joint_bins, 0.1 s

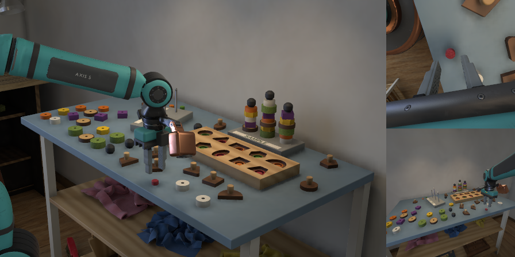R joints 2 -17 125 0 73 63, 462 -14 874, 0 0 -100, 91 42 0, 36. Camera 119 -1398 1512, 29 89 -34, 95 -31 1

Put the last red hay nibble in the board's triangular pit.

128 128 129 128 127 128 84
